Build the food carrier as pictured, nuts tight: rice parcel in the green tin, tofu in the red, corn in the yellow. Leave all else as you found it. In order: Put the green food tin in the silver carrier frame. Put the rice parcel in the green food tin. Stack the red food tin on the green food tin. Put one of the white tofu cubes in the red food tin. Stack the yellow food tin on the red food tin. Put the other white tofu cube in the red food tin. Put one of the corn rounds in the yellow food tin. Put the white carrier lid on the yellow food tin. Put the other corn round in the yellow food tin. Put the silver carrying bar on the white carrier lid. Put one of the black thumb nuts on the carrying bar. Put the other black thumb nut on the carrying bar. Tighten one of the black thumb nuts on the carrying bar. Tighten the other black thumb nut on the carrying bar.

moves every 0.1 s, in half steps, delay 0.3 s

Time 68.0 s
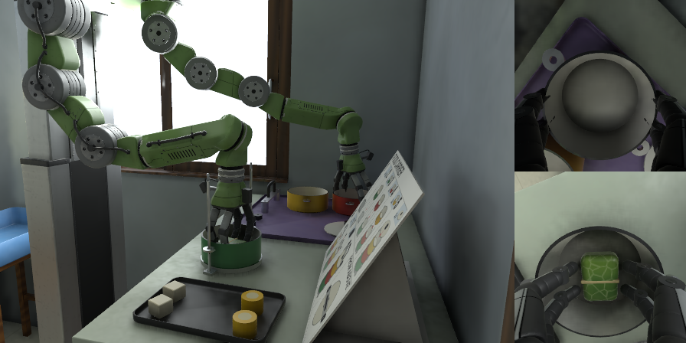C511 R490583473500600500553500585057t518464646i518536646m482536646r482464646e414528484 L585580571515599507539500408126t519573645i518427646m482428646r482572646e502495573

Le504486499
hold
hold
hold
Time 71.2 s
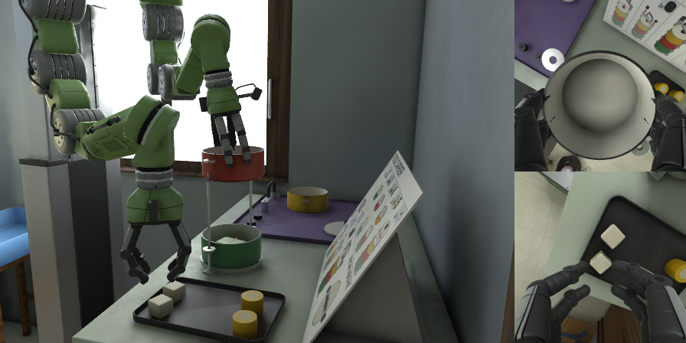C511 R462574413500600500598500518030t518477647i518523646m482523646r482477646e409519469 L490533472517599504523500403126t519573645i518426645m482428646r482572646e449492537

Li501554504m501549504r501445502
Li501554504m501549504r501445502
Li501554504m501549504r501445502
R500496506 Li501554504m501548504r501445502
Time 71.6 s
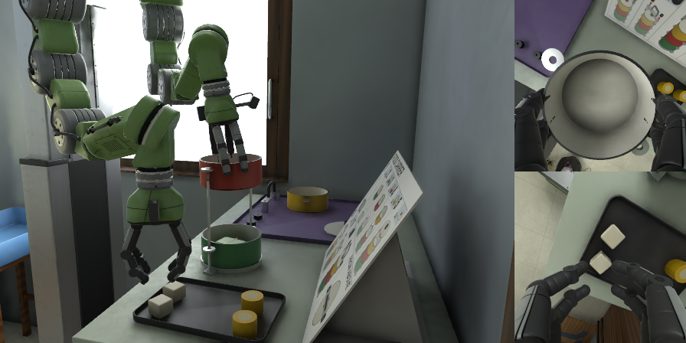C511 R462574413500600500598500518030t518477647i518523646m482523646r482477646e409519469 L489537472516599504523500403126t519573645i518426645m482428646r482571646e448494538

R500496506 L498496507i501554504m501548504r501446502
R500496506 Li501554504m501548504r501446502
Li501554504m501548504r501446502
Li501554504m501548504r501446502
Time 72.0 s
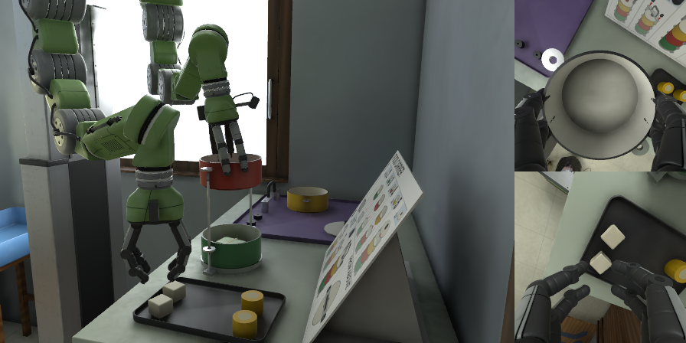C511 R462574413500600500598500518030t518477647i518523646m482523646r482477646e409519469 L489536472516599504523500403126t519573645i518426645m482428646r482571646e448494538

Li501554504m501548504r501446502
L500498503i501554504m501548504r501446502
L501500501497500503500i501554504m502548504r501446502
L501502499i502554504m502548504r502446502
L500506500497500503500i502554504m502548504r502446502
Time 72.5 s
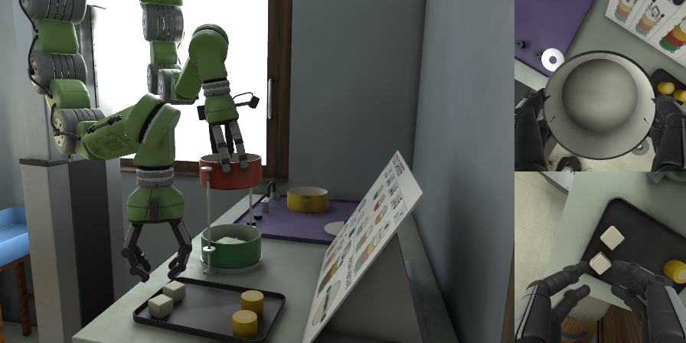C511 R462573414500600500598500518030t518477647i518523646m482523646r482477646e409519469 L489536473516599504523500403126t519573645i518426645m482428646r482571646e448494538

L499508501i502554504m502548504r502446502
L498510504i502554504m502548504r502446502
L498508504i502554504m502548504r502446502
L498510504t498464505i502554504m502548504r502446502
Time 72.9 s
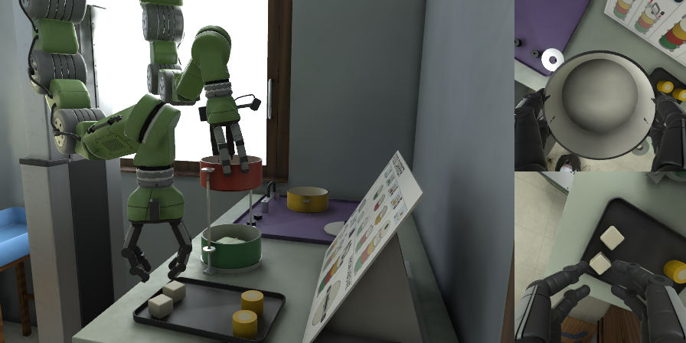C511 R462573414500600500598500518030t518477647i518523646m482523646r482477646e409519469 L489538472514599503523499403126t519573645i518426645m482428646r482571646e449495538

L500508503i502554504m502548504r502446502
L499508501i502554504m502548504r502446502
L499508501t498464506i502554505m502548505r502447503
L497510503i502554505m502548505r502447503
